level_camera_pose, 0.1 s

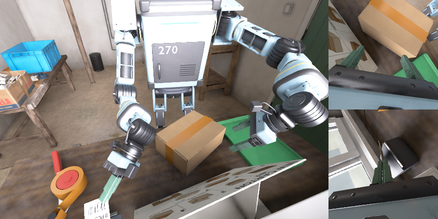R -177 454 203, -47 50 -73, 27 87 42, 0. L 242 406 376, -56 79 27, 43 0 90, 93. Base. Camera 586, -1 59 81, 100 2 0
R456614301453550427527587542000 L561602344444579527543500590093 B500500500

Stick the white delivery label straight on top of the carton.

R454604303455552427526586545001
